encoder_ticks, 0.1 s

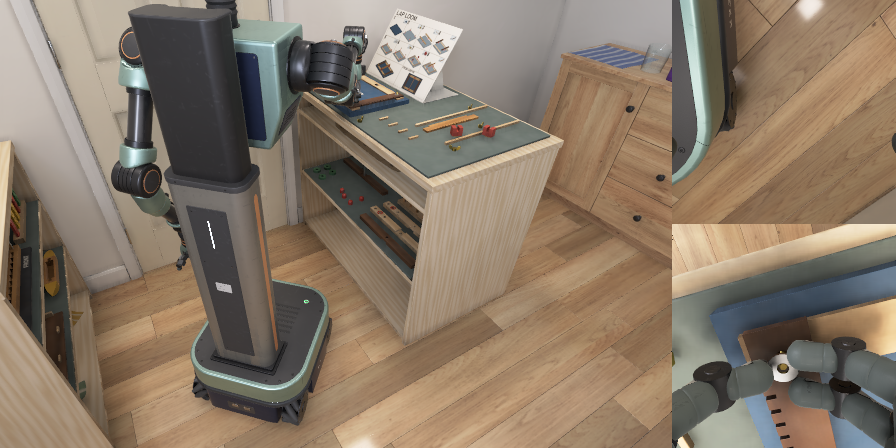R joints 56 -8 52 -5 -108 -28, 659 -162 852, 0 -1 -100, 84 54 0, 7, tips 0 -14 130, 12 10 131, -12 10 131. L joints -32 4 66 0 -35 -89, 80 286 368, 0 6 -100, 3 100 6, 126, tips 0 75 145, 12 -74 147, -12 -74 147. Torso joints 618. Base. Camera -848 -499 1480, 75 20 -62, 26 -97 0
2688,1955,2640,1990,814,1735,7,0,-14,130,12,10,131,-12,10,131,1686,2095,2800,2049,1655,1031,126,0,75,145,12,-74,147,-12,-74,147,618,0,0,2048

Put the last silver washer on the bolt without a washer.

2687,1956,2637,1991,818,1734,0,0,-10,127,12,7,129,-12,7,130,1686,2095,2800,2049,1655,1031,126,0,75,145,12,-74,147,-12,-74,147,618,0,0,2048
